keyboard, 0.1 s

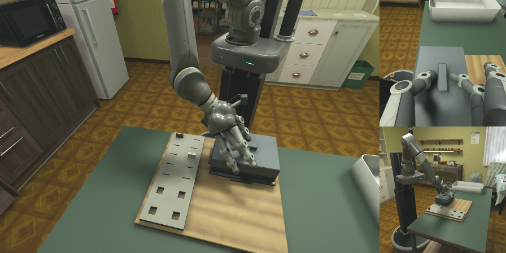R 178 462 423, 68 71 -20, -27 -1 -96, 30, tips 0 -27 176, 30 102 174, 0 26 177, -30 101 174. Base. Camera 580, -1 68 74, 100 1 0

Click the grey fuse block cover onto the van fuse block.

> z19 thumb 0 1 0 index 0 1 -1 ring 0 3 -3
